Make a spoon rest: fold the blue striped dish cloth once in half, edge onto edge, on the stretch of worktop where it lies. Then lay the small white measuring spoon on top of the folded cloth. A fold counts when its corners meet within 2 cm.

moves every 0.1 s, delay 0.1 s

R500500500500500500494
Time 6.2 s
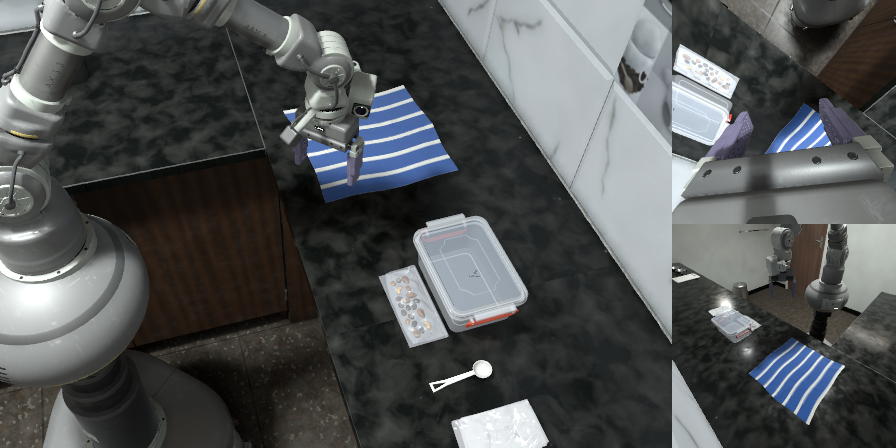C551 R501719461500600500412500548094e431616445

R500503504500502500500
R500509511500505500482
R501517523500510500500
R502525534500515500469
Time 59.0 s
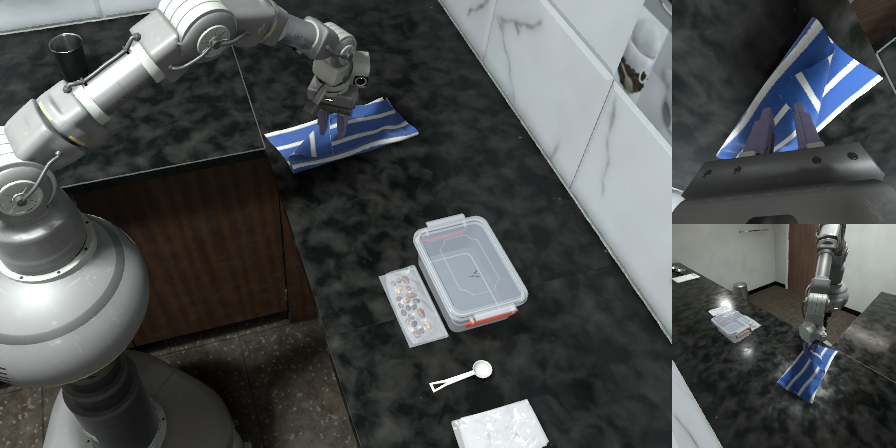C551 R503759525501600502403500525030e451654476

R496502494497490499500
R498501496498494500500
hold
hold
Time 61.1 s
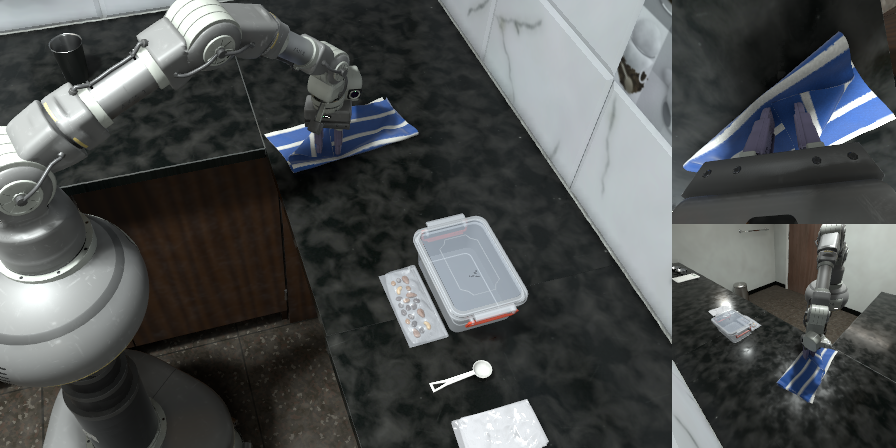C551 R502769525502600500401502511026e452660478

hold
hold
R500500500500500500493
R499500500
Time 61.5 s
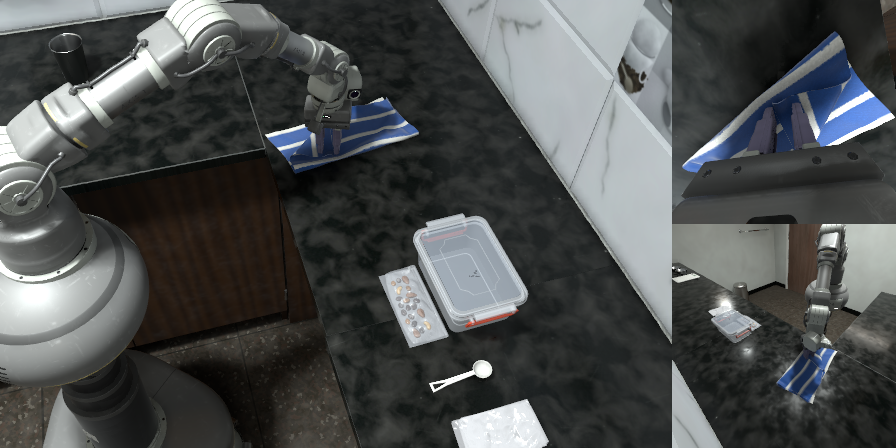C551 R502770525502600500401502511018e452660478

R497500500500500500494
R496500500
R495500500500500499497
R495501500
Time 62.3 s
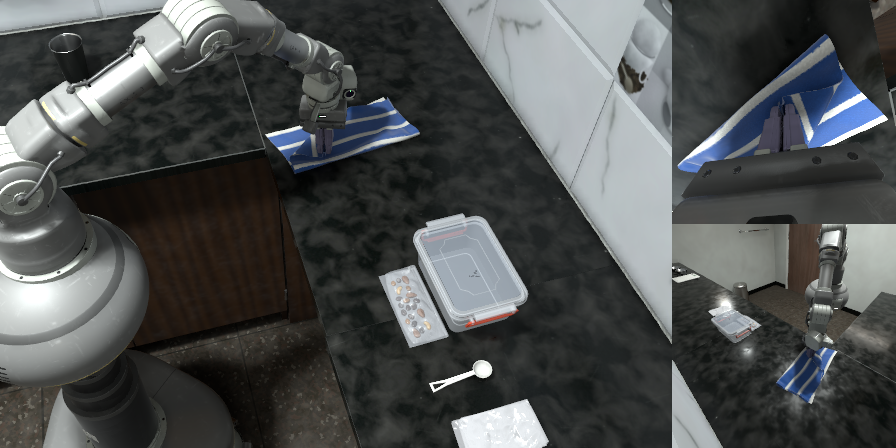C551 R499769525503600500401503511007e451658478

hold
hold
R500501500500500500495
hold
hold
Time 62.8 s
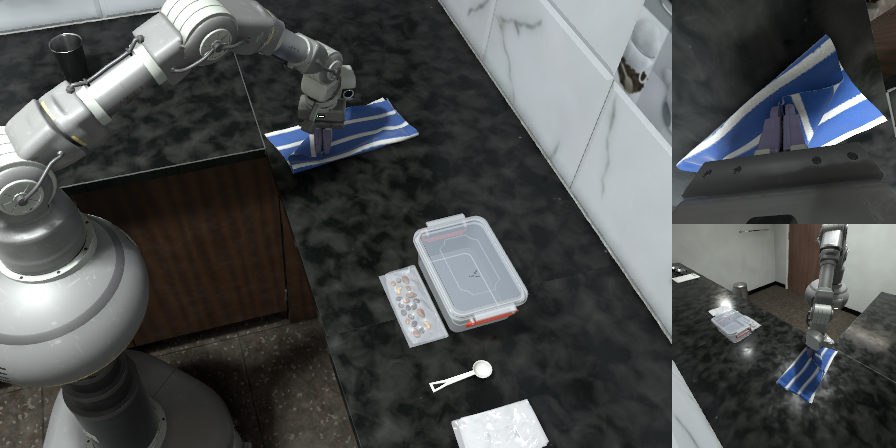C551 R499770525503600500401503511007e451658479

hold
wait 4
R499494500500502500500
R498487501499505499500
R495478502499510498500
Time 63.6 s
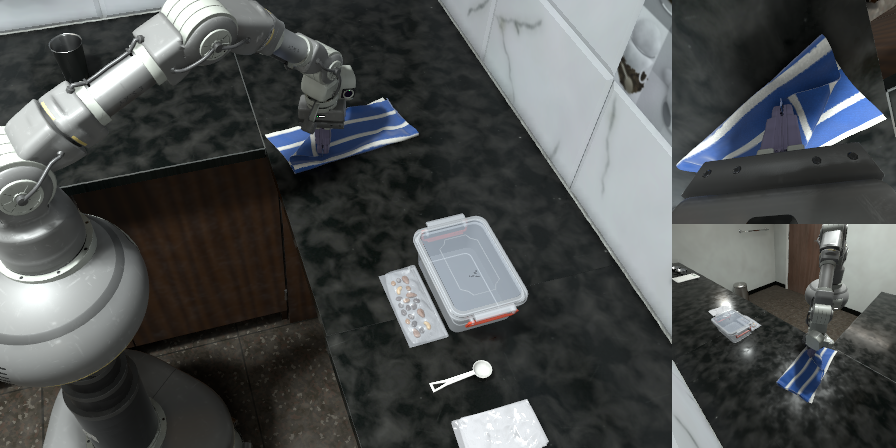C551 R499769525503600500401503511003e451658478

R491474504499515497500
R485472506498518497500
R481474507498520497500
R475479510497520497500
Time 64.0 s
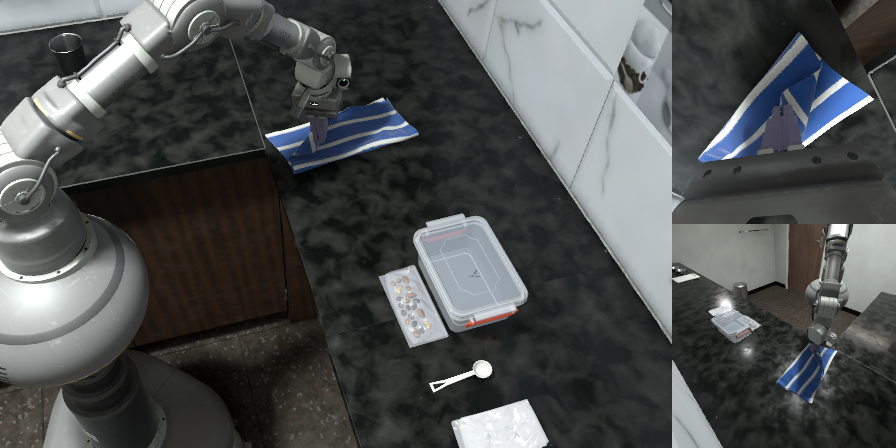C551 R495760527506600497405506529003e443649481

R472486512498520496500
R469495514497520496500
R468502514498520496500
R470510514498520496500
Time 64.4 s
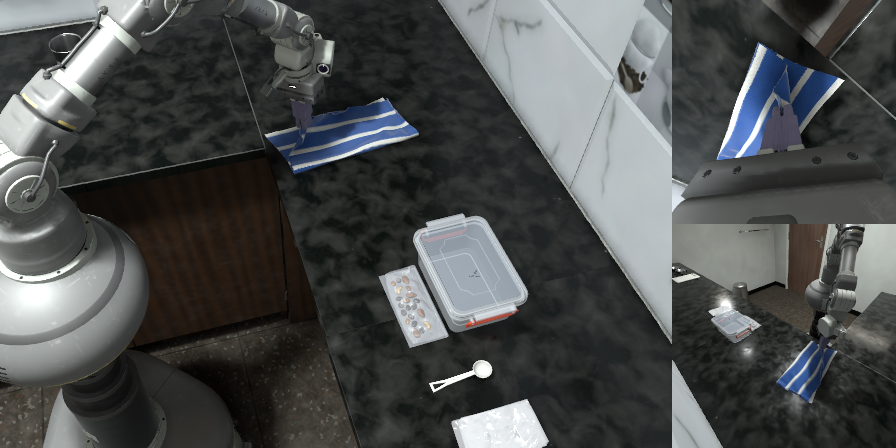C551 R485756531509599493415511552003e434644488

R473516512498520496500
R477521511498519497500
R481523509498516497500
R486521506499510498500
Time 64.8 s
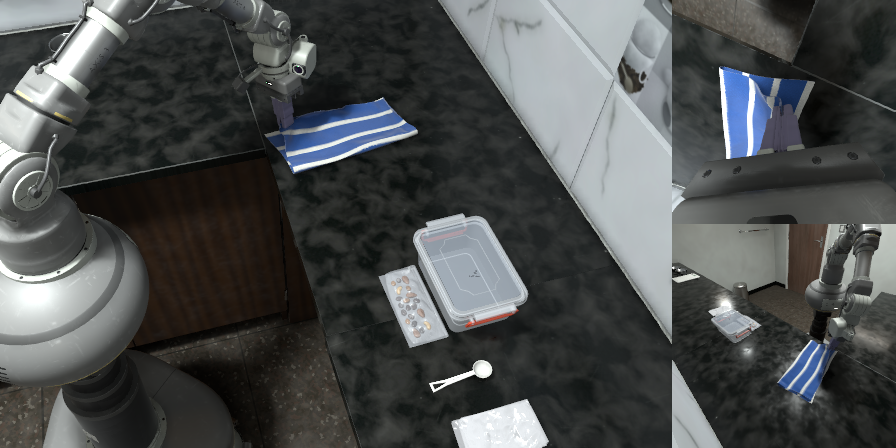C551 R477760535511599489429516568003e428646494

R490518505
R495511502
R498505501500500500500
hold
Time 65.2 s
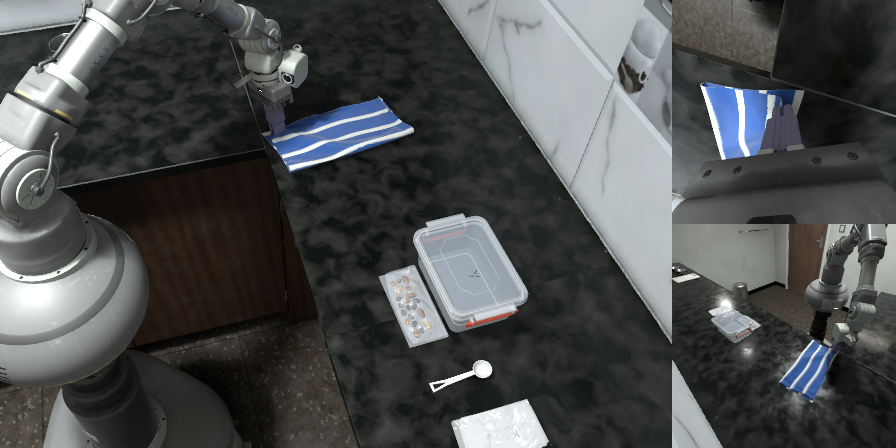C551 R473767537512598487435518574003e426651499

hold
R500500500500500500512
hold
hold
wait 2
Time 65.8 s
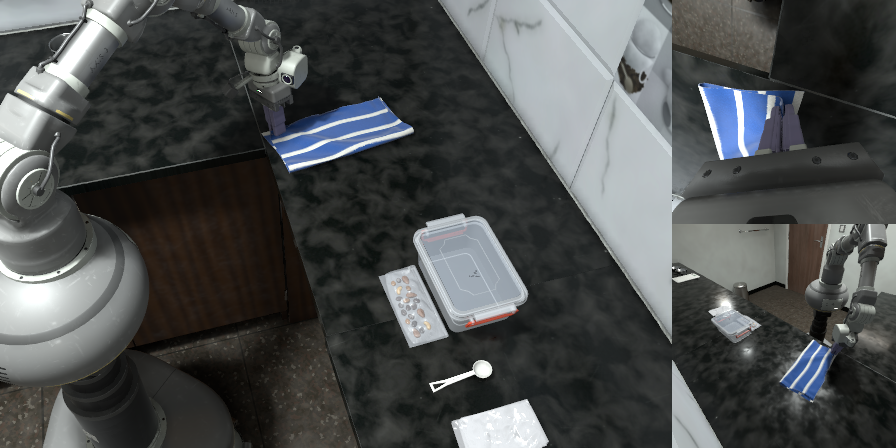C551 R473768537512598487435518574015e426651499

hold
R499498500500500500510
R499489500
R500479499500500500511
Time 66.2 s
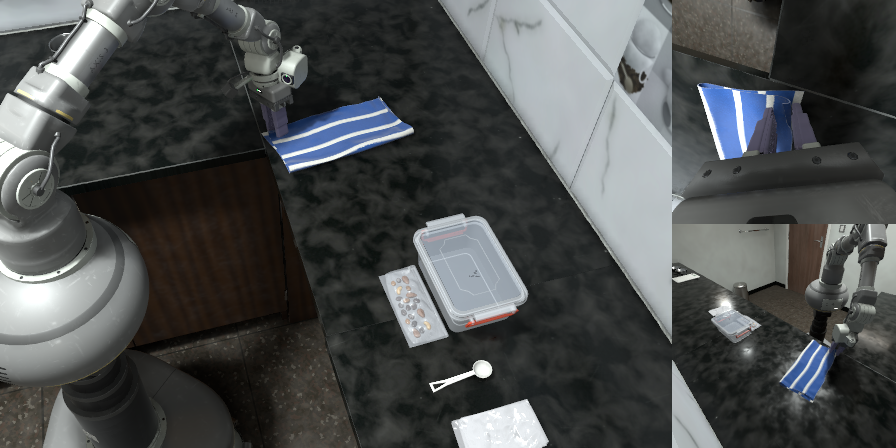C551 R473767537512598487435518574025e426650499

R503468494
R508463486501501500500
R516464472502503499500
R523467460503504498500
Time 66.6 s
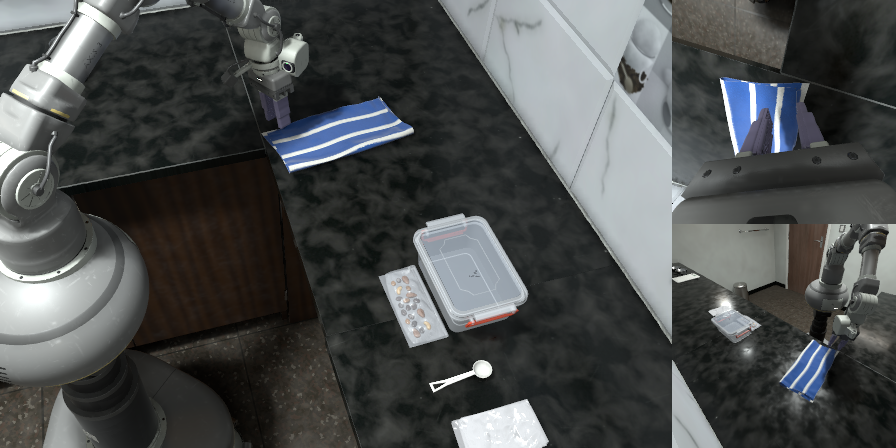C551 R475755533512599488436517575036e425641493

R529473451503504498500
R531478447503504498500
R533486445503504498500
R533491444504504498500
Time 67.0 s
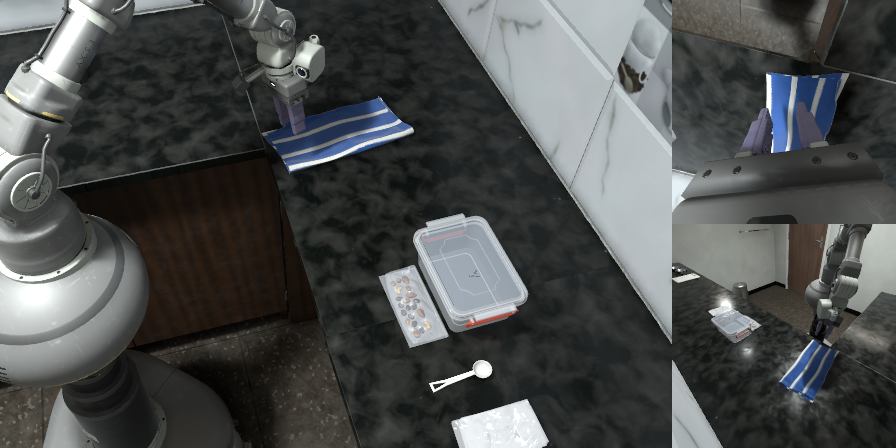C551 R484747518514599491440516578036e427634485

R533495443504504498500
R533498443503504498500
R533499443503504498500
R533500444503504498500
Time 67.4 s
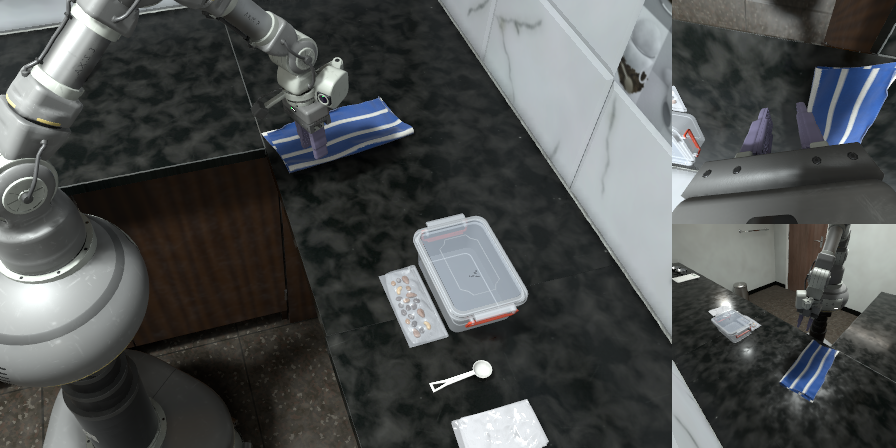C551 R497746495516599495445513582036e435629470

R533499443504504498500
R533499443504504498500
R534499443504504497500
R534500443503505497500
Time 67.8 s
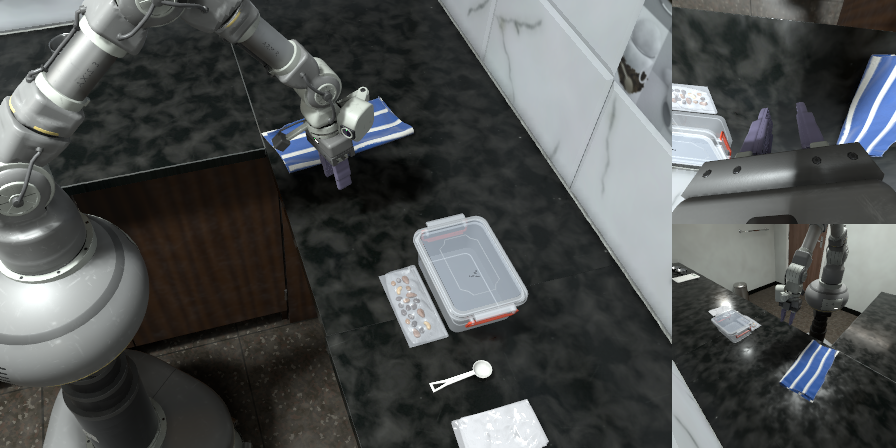C551 R509746475518598499449510585036e442628457

R534500443503504497500
R533500443503504498500
R533499443504504498500
R533499443504504498500
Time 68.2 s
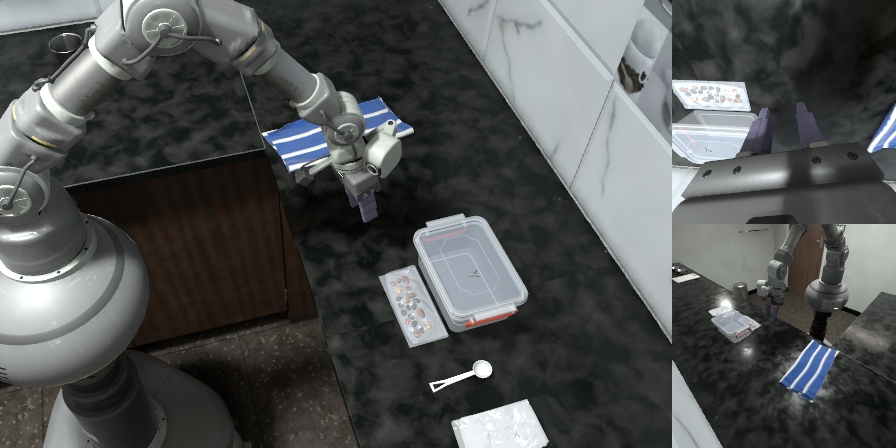C551 R521746455521598502454508588036e448630443

R533499443504504497500
R533500443504504497500
R533500444504504497500
R533499443504504497500
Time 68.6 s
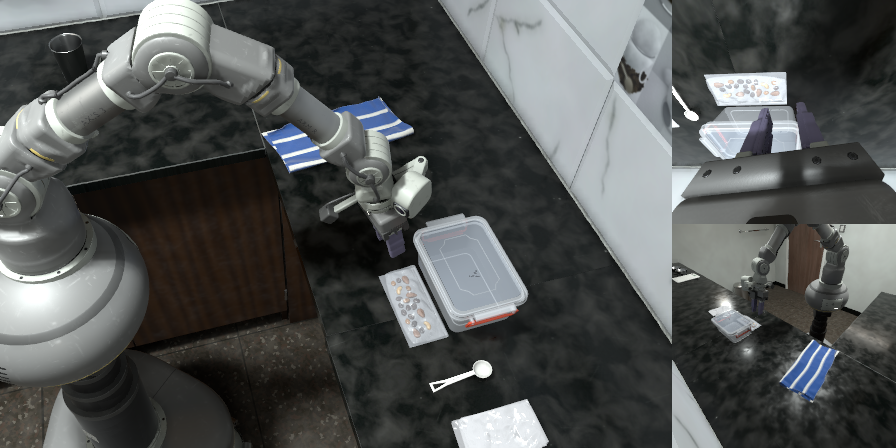C551 R533746435524597506458505591036e453635429

R533499443503505498500
R533500443503505498500
R534502444503504497500
R533504444504504497500
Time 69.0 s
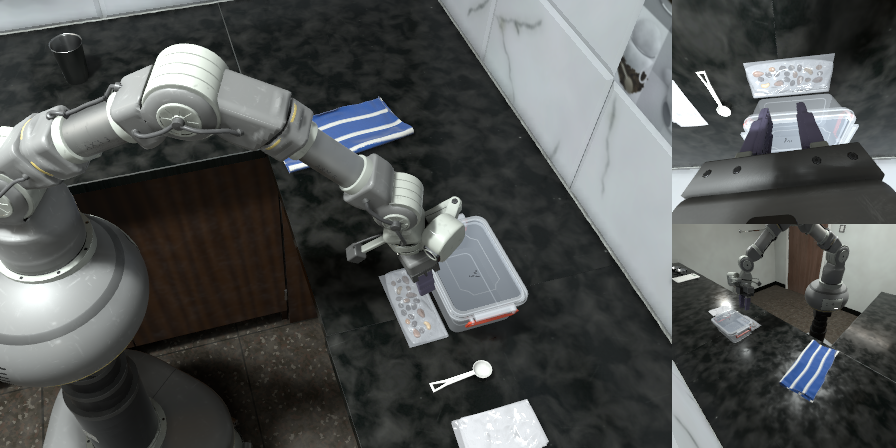C551 R545746415526596508463502593036e458644416

R531508446503503497500
R529512449502502498500
R527517454
R525519458
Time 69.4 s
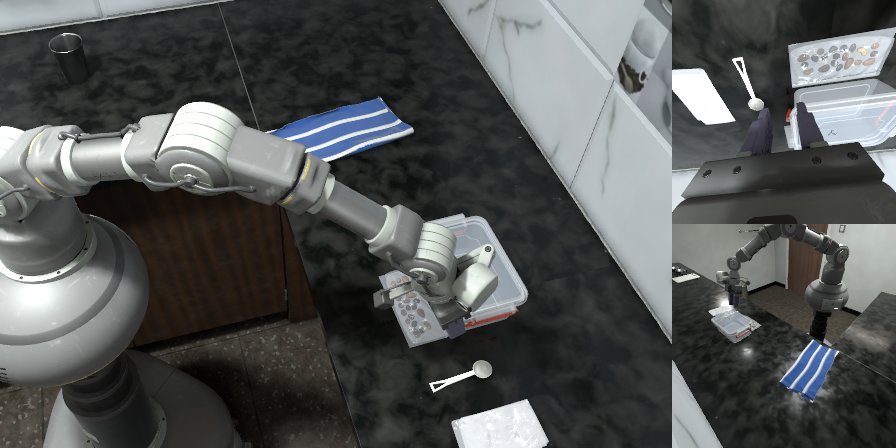C551 R555750397528595511466500594036e463659405

R520518467
R514514476
R507508488
R503504495
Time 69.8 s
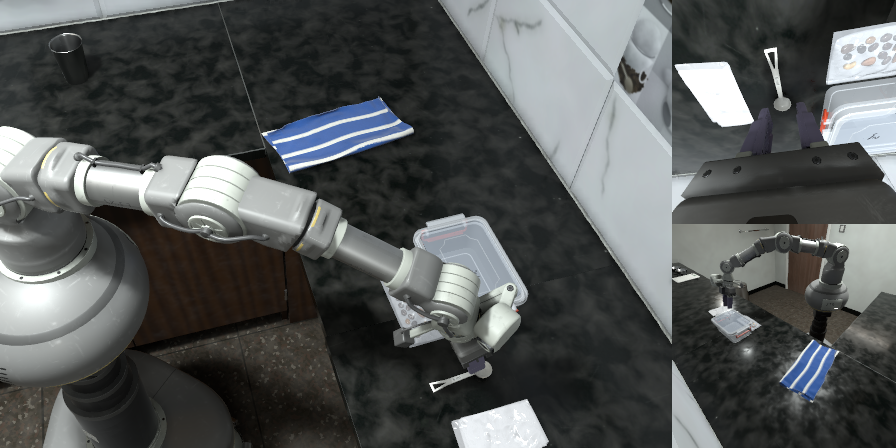C551 R561755387528595511466500594036e466673402

hold
hold
hold
R499489500
R498478502500500501497
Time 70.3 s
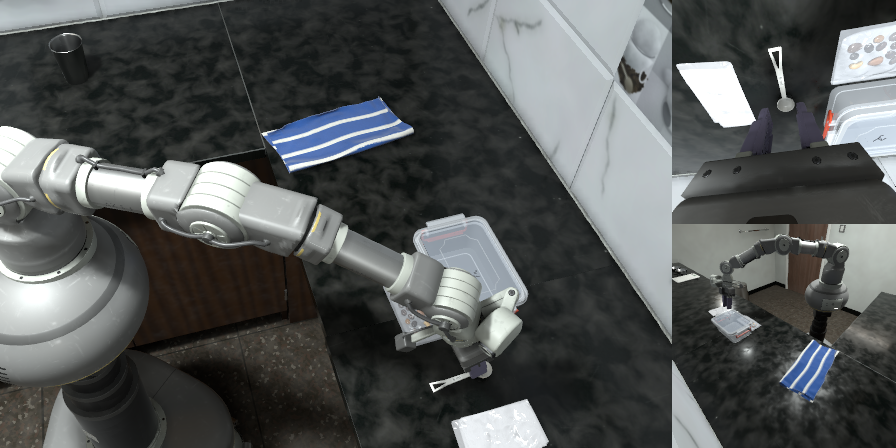C551 R561755387529595510466500594036e466675402

R492469511499500502497
R484470524499499504500
R475481539498499504500
R469493550498499504500
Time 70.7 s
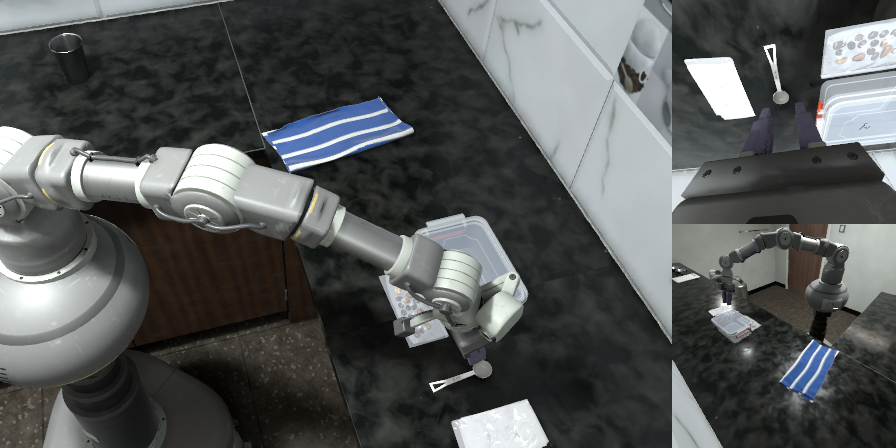C551 R558746391526596510465500594033e463661405

R466501556498499504500
R465501558499499504497
R464500558499499504500
R463500557499499504500
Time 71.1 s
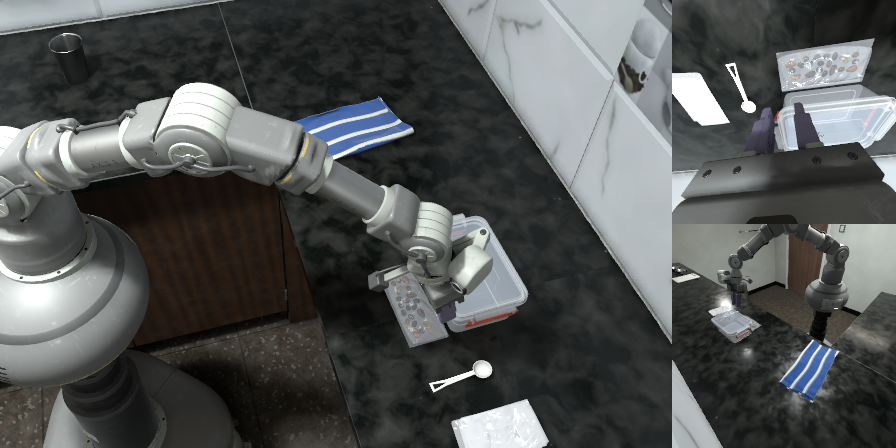C551 R546746411523597508464501593030e459646416

R464500558499498504500
R464500558499498504497
R465499558499498504500
R464499557499499504500
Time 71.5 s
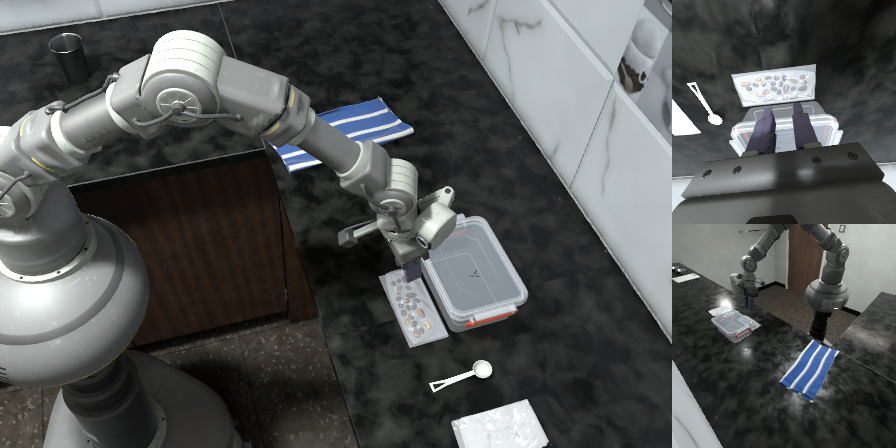C551 R534746431518598507463501593027e454637428

R465499557499499504500
R464500557499499504497
R464500557498499504500
R464500557498499504500
